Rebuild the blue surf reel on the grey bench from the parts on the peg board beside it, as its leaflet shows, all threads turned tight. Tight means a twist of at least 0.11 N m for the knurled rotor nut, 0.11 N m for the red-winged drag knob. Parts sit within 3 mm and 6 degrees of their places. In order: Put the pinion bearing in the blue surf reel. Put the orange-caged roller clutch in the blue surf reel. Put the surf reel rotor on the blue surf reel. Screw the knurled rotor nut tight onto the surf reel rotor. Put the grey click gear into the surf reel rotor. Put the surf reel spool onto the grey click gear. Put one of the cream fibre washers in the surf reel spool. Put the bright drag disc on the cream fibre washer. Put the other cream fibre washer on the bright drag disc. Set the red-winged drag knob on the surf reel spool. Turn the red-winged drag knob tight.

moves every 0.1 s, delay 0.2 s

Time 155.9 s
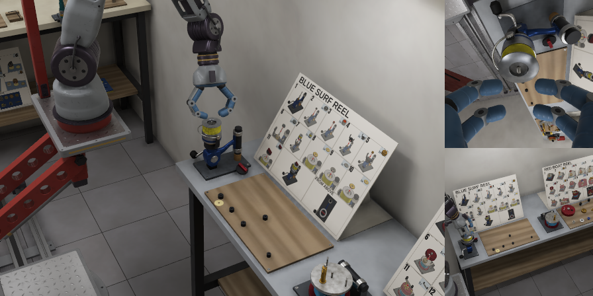C535 R497730612509590458598500521036t519474630i518526631m482526630r482475630e439596634

R503513469510514501500
R505530455513518501500
R505535451514519501500
R505536451514518499500
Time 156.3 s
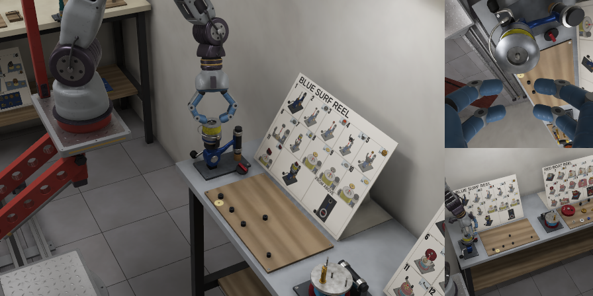C535 R498735602501595469600500504036t519474630i518526631m482526630r482475630e444598627

R505535452513518498500
R504537453513518497500
R504539456512517497500
R503542462510514497500
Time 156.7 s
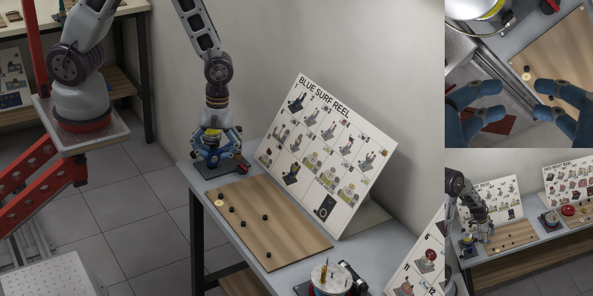C535 R499749583497599488597500478036t519474630i518526631m482526630r482475630e456607609

R503544473507510497500
R502539484504506498500
R501530493502503499500
R500518498
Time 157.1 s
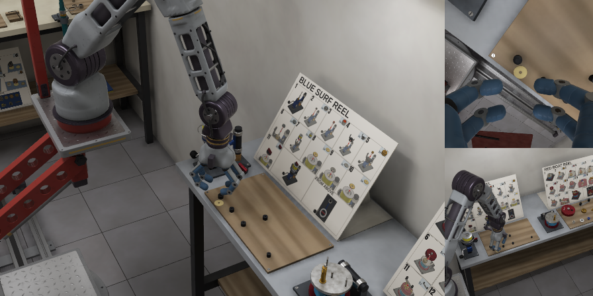C535 R501766571500600500593500463036t519474630i518526631m482526630r482475630e465619593

R500508500
hold
hold
hold
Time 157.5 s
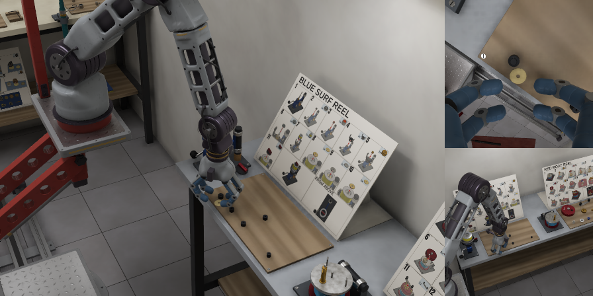C535 R501771571500600500593500462036t519474630i518526631m482526630r482475630e468623590

R499509500
R499517500
R499520500
R500515500
R500509500
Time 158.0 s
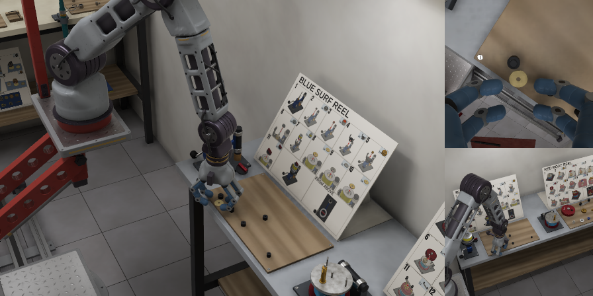C535 R500776571500600500593500462036t519474630i518526631m482526630r482475630e470626589

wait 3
R500501500
R500502500
R500500500
Rm500500501
hold
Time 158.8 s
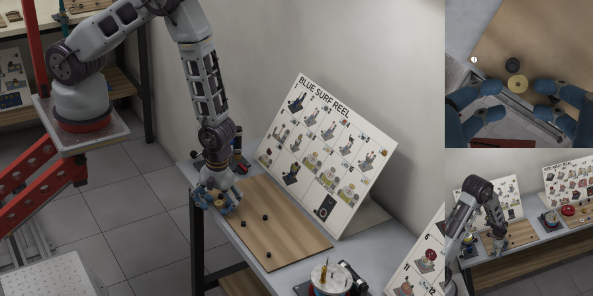C535 R500778571500600500593500462035t519474630i518526631m482526631r482475630e471628588

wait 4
Rt500504500i500496500m500496500r500504500
Rt500505500i500495500m500495500r500505500
Ri500495500m500495500
Rt500503500i500495500m500495500r500505500
Ri500495500m500495500r500505500
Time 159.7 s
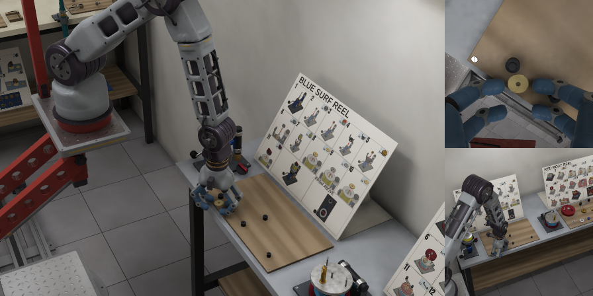C535 R500778571500600500593500462028t519478630i518522631m482522631r482478630e471628588

Rt500502500i500495500m500495500r500505500
Rt500503500i500495500m500495500r500505500
Rt500504500i500495500m500495500r500505500
Rt500499500i500500499m500495500r500505500
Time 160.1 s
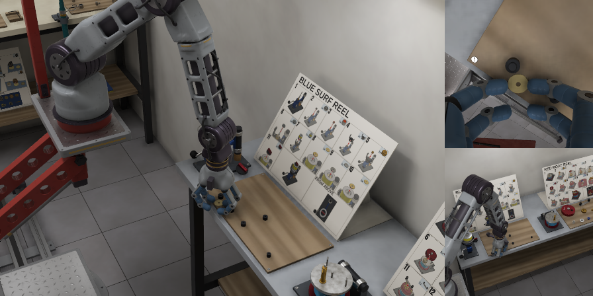C535 R500778571500600500593500462020t519481631i518517631m482516631r482484630e471628588

Ri500500499m500495500r500505500
Rm500495500r500505500
R500501500m500495500r500505500
Rm500495500r500505500
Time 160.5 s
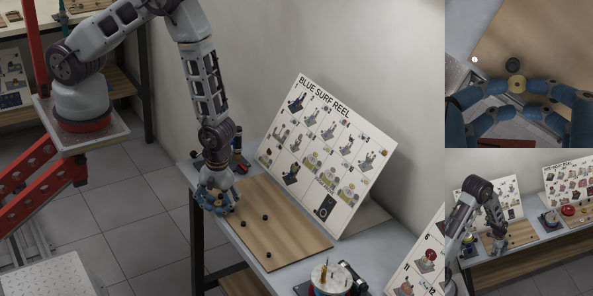C535 R500778571500600500593500462020t519480631i518516630m482510631r482490630e471628588

Rt500503499i500498499m500499499r500501499
R500501500t500506499i500494498m500496497r500504497
Rt500508497i500491496m500493495r500507495
Rt500509497i500490495m500492495r500508495
Ri500489495r500507496
hold
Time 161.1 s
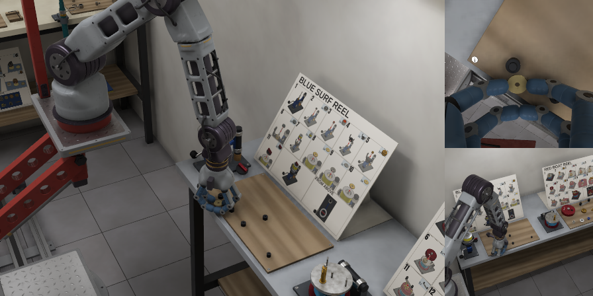C535 R500778571500600500593500462019t519481631i518517630m482506629r482494629e471628588

hold
R500489501
R500477502
R500462508499497500500
R499455515500493500500
R498452525500489500500
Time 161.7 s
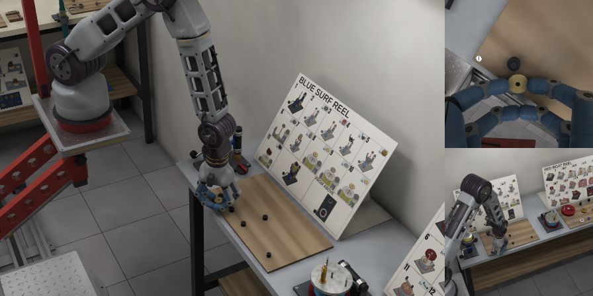C535 R500774571500600500593500462019t519482631i518517631m482506629r482494629e469625590

R497455531500487500500
R497458537500485500500
R496460538500484501500
R497461539500484501500
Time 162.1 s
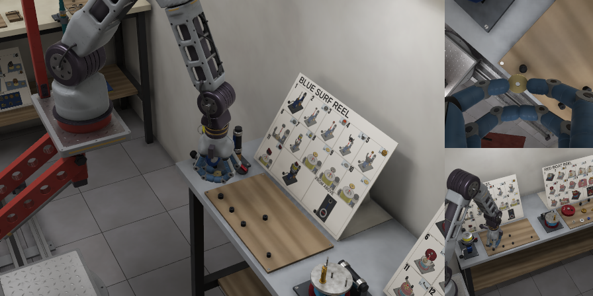C535 R499754582501600499597499477019t519482631i518517631m482506629r482494629e456608605

R497460540500484500500
R497460540501483500500
R497464539501483501500
R497480537501485501500
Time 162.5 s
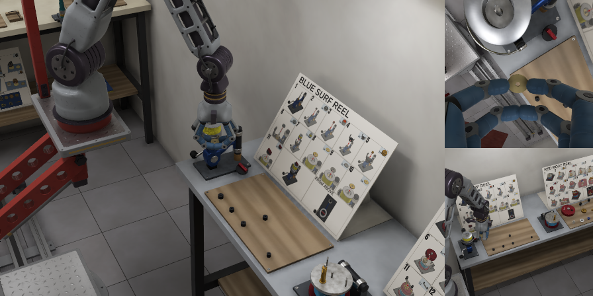C535 R498737598501600499600499500019t519482631i518517631m482506629r482494629e443598618

R497497532500487500500
R499511520501492500500
R500515509501496500500
R500512502
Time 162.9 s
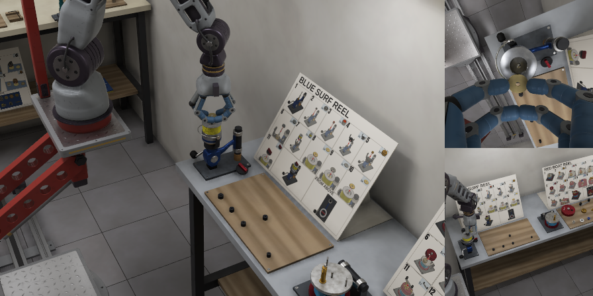C535 R497731612501600499598500520019t519482631i518517631m482506629r482494629e439596624

hold
hold
hold
R501501499
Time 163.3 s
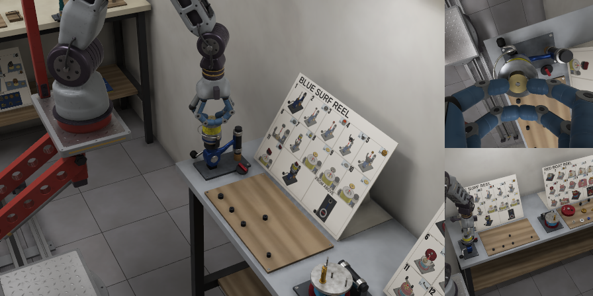C535 R497735613500600500598500522019t519482631i518517631m482506629r482494629e441597624

R501504499
R501505500
R500506500
R500505500
R500506500
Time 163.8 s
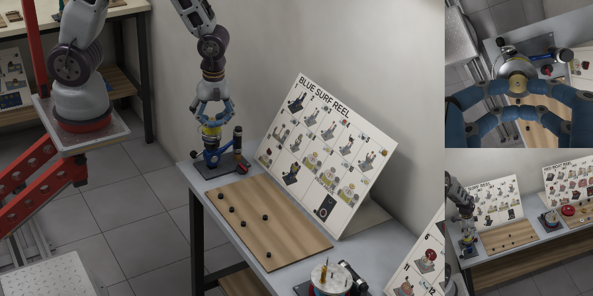C535 R497736613500600500598500522019t519482631i518517631m482506629r482494629e443598623

R500505500
R500506500
R500500500
hold
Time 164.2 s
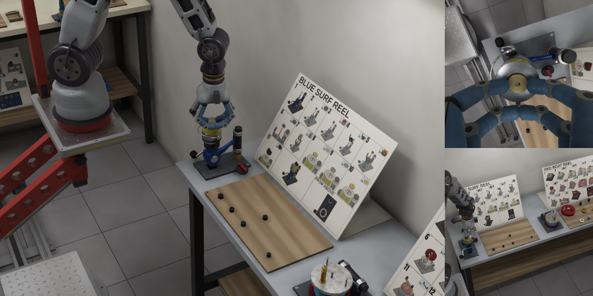C535 R497738613500600500598500522019t519482631i518517631m482506629r482494629e445598623

hold
hold
hold
hold
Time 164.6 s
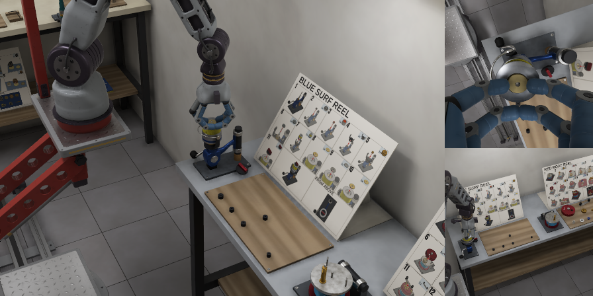C535 R497738613500600500598500522019t519482631i518517631m482506629r482494629e444598623

Ri500490495m500493496
Rt500504498i500495498m500497498r500503498
Rt500499500i500499500m500499500r500501500
R500500500i500501500m500501500r500499500
hold
Rt500498500i500502500m500501500r500499500
R500499500t500497500i500503500m500502500r500498500
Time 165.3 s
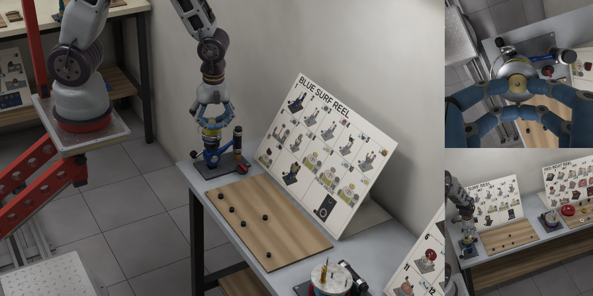C535 R497738613500600500598500522020t519481631i518517631m482507630r482493630e444598623

Rt500495500i500506500m500506500r500494500
R500498500t500494500i500508500m500513500r500487500
R500490500t500492501i500510500m500516501r500484501
R500480500t500494500m500514501r500486501
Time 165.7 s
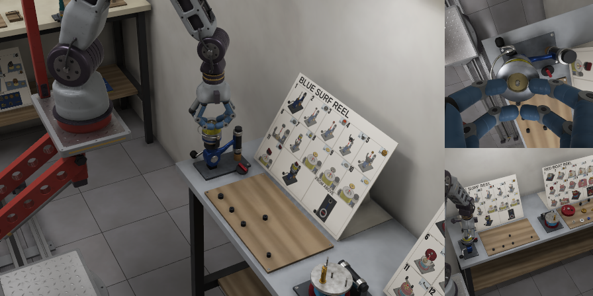C535 R497738613500600500598500522028t519477631i518522631m482511630r482489630e444598623

R501473500t499498499
R501474500t499501499i500500499
R500483500r500498500
Rt500501500i500498500
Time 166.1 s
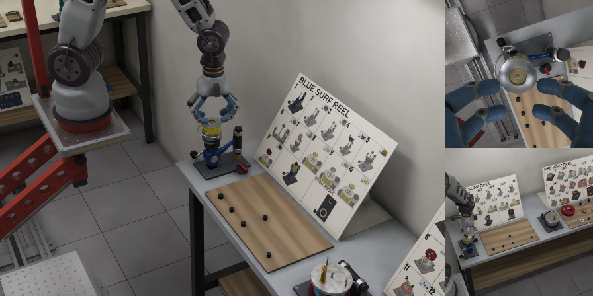C535 R498730613501600500598499522043t518471631i518530631m482526631r482474631e437595625

hold
hold
hold
R501488499500502501500t500504500i500497500m500496500r500504500
R502476499499506501500t500505500i500495500m500495500r500505500
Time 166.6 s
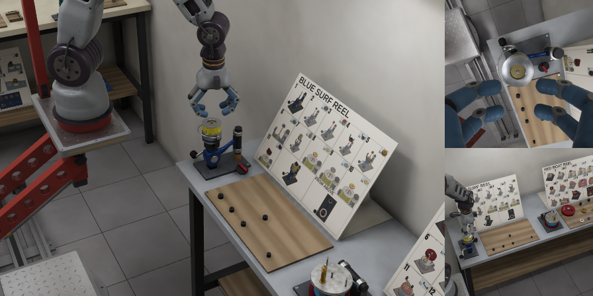C535 R497727613501600500598500522039t518472631i518528631m482527631r482473631e435594625

R504471497495517501500i500495500m500495500r500505500
R507477495491529501500t500503500i500495500m500495500r500505500
R510492494489537503500i500495500m500495500r500505500
R511507494489540505500t500502500i500495500
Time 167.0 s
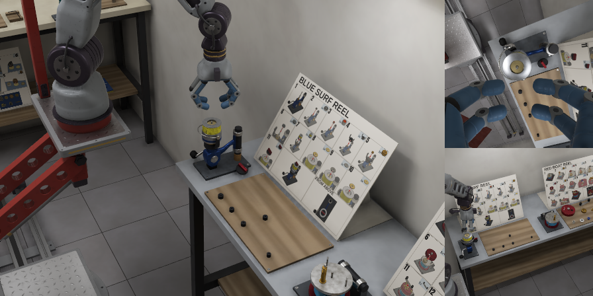C535 R498718612499600496600501506030t518477631i518523631m482522631r482477631e430593627

R512521494489541507500t500503500i500497500
R512525495490541507500t500499500i500499500
R513528496491541508500t500502499i500495498m500495498r500505498
R513529497492541509500t500501500i500499500m500500499r500501500
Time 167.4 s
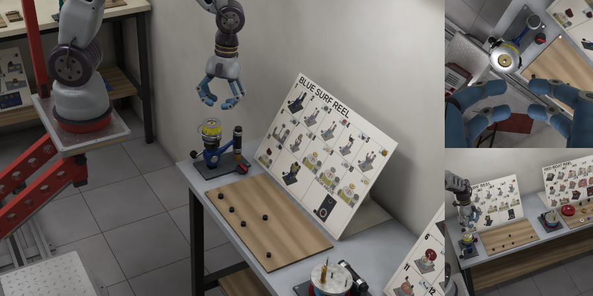C535 R502720609488598486591505459023t518479631i518519631m482518631r482482631e440596627

R515530497494541511500t500502499i500498499m500499499r500502499
R515530497495542511500t500502501i500502501m500502501r500498501
R516530496497542511500
R517530497499542511500
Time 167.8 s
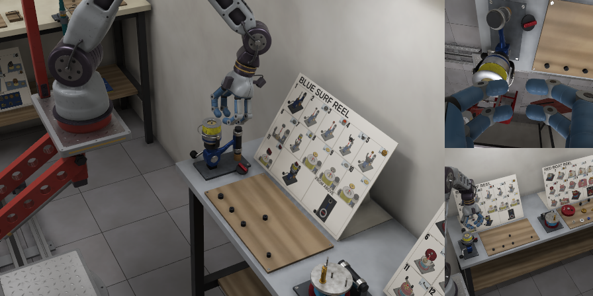C535 R508733608464593490546508412019t518481630i518516630m482516630r482484630e466611622

R518530496501541512500
R518530497502541512500
R518533497504542511500t500500499
R516535499505541509500
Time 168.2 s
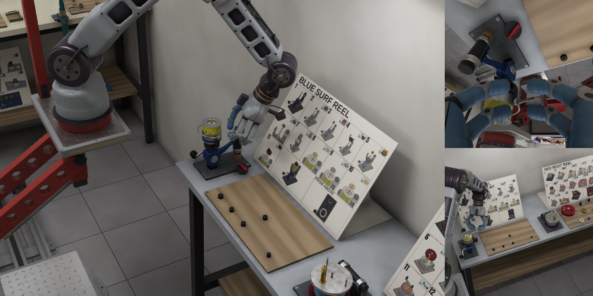C535 R514745607450585515488510401019t518482631i518518631m482517631r482482631e481628611

R509539504505536508500
R502540510505528506500
R497533512503517503500
R495522510501508500500
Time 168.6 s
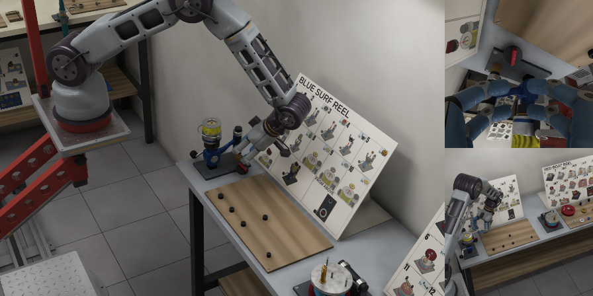C535 R520759609455577546438510422019t518482630i518518631m482518631r482482631e489643600

R496510507
hold
R499500500500500500500
hold
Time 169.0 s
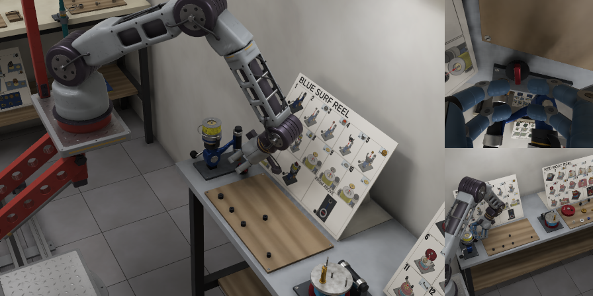C535 R518767612460575552430511430019t518482630i518518631m482518631r482482631e490645599

R500500500
R499503502500501500500
R496509506500502500500
R494514508
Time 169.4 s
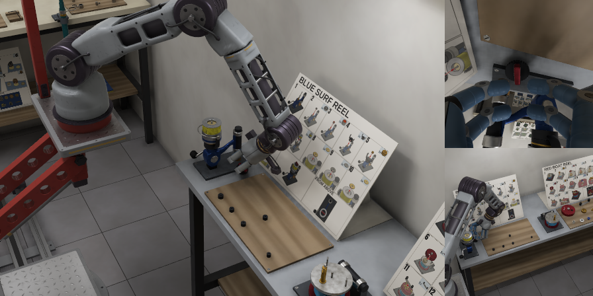C535 R518767612460575552429511430019t518482630i518518631m482518631r482482631e490645599

R494513509500501500500
R496509506
hold
hold
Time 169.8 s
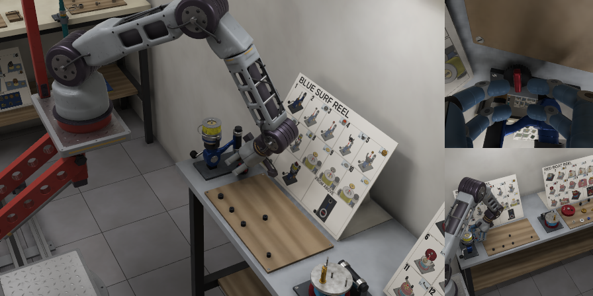C535 R516772615461575553428511431019t518482630i518518631m482518631r482482631e491647599

hold
R500500500t500501500i500498500m500498500r500502500
Rt500505500i500495500m500495500r500505500
Ri500495500
Ri500495500m500495500r500505500
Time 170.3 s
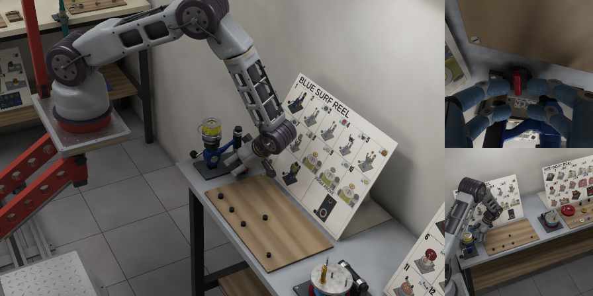C535 R516772616461575553428511432019t518483630i518518631m482517631r482483631e491647600

Rt500503500i500495500m500495500r500505500
Rt500503500i500495500m500495500r500505500
Rt500503500i500495500m500495500r500505500
Rt500498500i500500499m500495500r500505500
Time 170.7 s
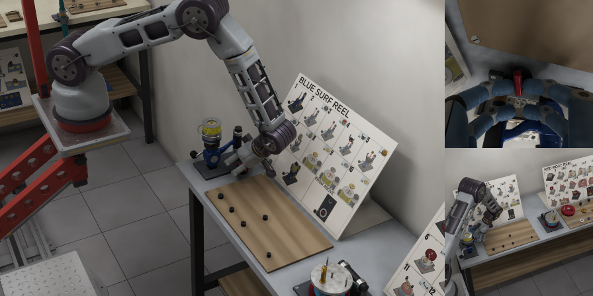C535 R516772616461575553428511432007t518488630i518511631m482511631r482489631e491647600

Rt500501499i500497498m500499499r500502499
Rt500504498i500493496m500496497r500504497
Rt500507496i500490494m500492494r500508494
Rt500507496i500489494m500491494r500508494
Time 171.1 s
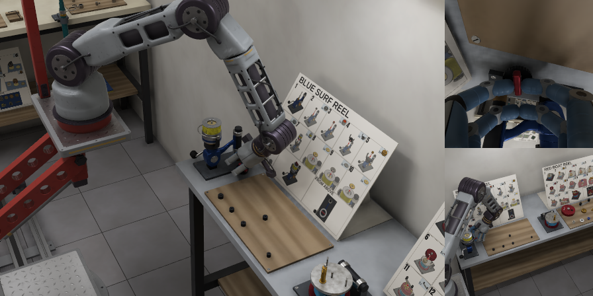C535 R516772616461575553428511432006t518488631i518510631m482507631r482493631e491647600

Rt500507496i500489494m500491495r500509495
hold
hold
R505489493500499500500
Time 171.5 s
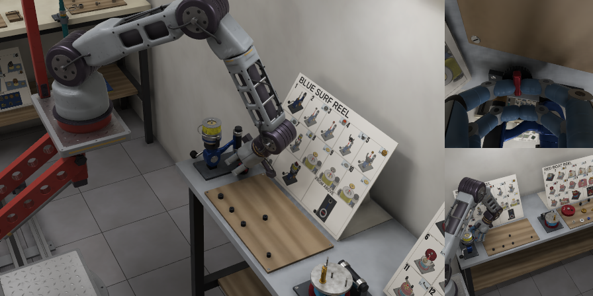C535 R516773616461575553428511432004t518489630i518509630m482506629r482494629e491647600

R509476486499497500500
R509460482498490499500
R504450483497482498500
R494443488496471496500
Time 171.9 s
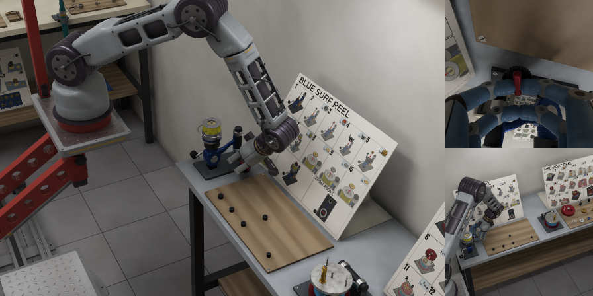C535 R518766612460576551430511429004t518489630i518509630m482506629r482494629e489643600

R484443496495462494500
R475446504494455492500
R470449508495453491500
R469452510497452490500
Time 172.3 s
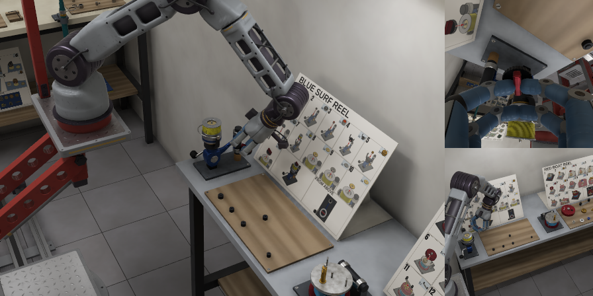C535 R515747608450581531459510409004t518489630i518509630m482506629r482494629e483631607

R469454510498452490500
R469458510500452490500
R471467509501454490500
R475492508502460492500
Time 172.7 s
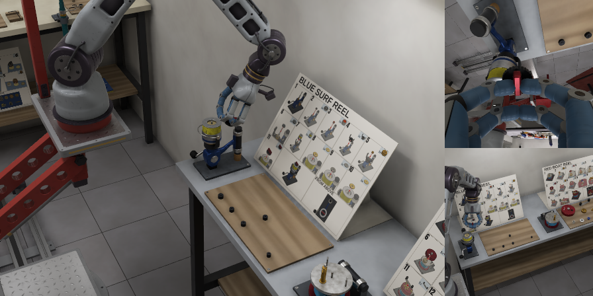C535 R502725610457589489533505406004t518489630i518509630m482506629r482494629e457604626

R481516507502468494500
R489527504502481497500
R495523502501492498500
R499514501
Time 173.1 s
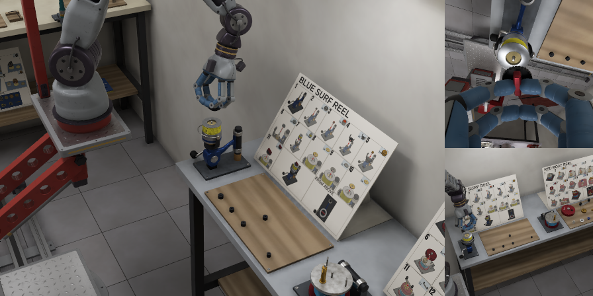C535 R493725613476594474576501435004t518489630i518509630m482506629r482494629e444598631

hold
hold
hold
R501501499
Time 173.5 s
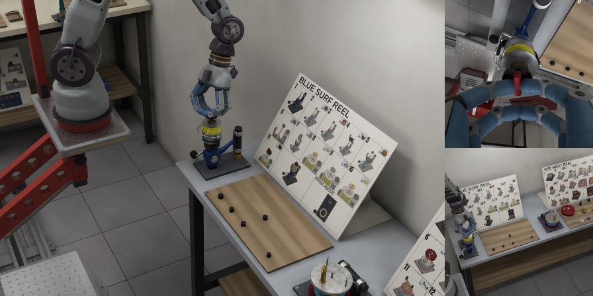C535 R493729613478594473578500437004t518489630i518509630m482506629r482494629e446599631

R502503499
R502505499
R501506500
R501506500
R500506500
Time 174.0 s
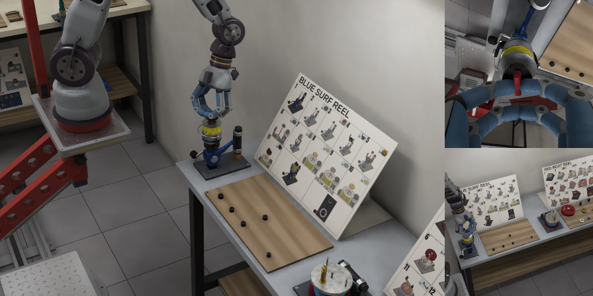C535 R493731613478594473578500437004t518489630i518509630m482506629r482494629e448599631

R500506500
R500506500
R500506500
R501503500
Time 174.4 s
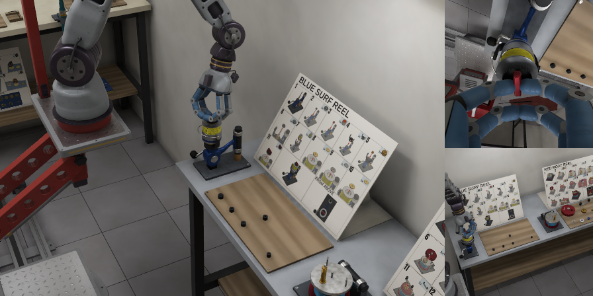C535 R493734613478594473578500437004t518489630i518509630m482506629r482494629e450600631

R500500500
hold
R501500500
hold
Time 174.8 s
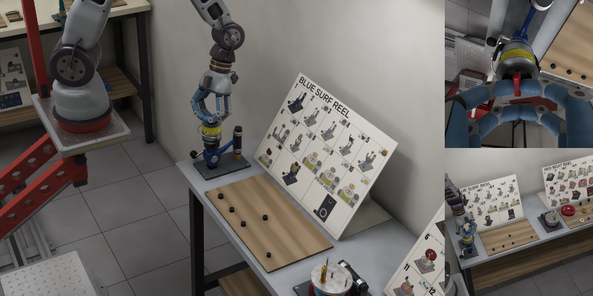C535 R493734613479594473578500437004t518489630i518509630m482506629r482494629e449600630

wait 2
R500500501500512500500
R499500503500524500500
R498500503500531500500
R499500503500530500500
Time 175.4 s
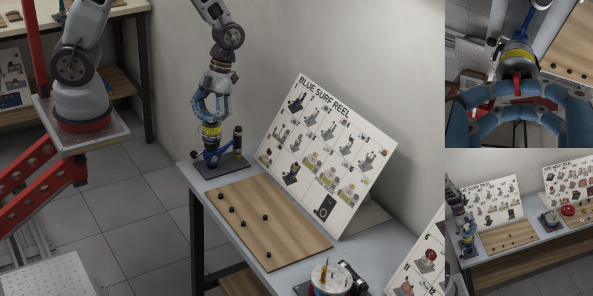C535 R493734613477594475575500433004t518489630i518509630m482506629r482494629e450600630

R500500502500520500500
hold
hold
hold
